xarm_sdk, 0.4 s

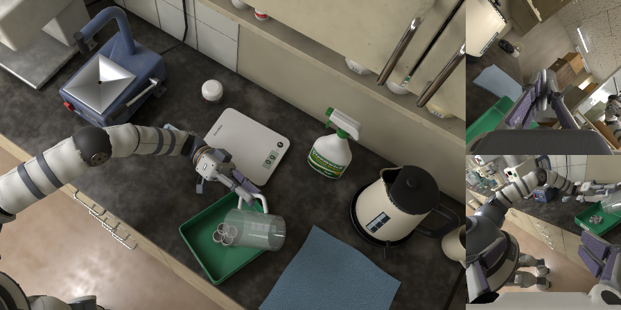R 293 -111 311, -8 86 -50, 95 -7 -29, 120. L 620 201 164, 53 -81 25, -65 -19 74, 9. Camera 503 -109 1134, 9 40 -91, 98 -19 2
right.set_servo_cartesian([292.7, -110.8, 311.1, -149.8, -55.0, 60.1])
right.set_gripper_position(850)
left.set_servo_cartesian([620.2, 201.3, 164.0, 71.0, -38.8, 45.1])
left.set_gripper_position(62)

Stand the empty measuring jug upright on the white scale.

right.set_servo_cartesian([292.3, -110.8, 311.3, -149.8, -55.0, 60.2])
left.set_servo_cartesian([616.4, 231.8, 161.6, 78.2, -18.7, 51.5])
left.set_gripper_position(0)
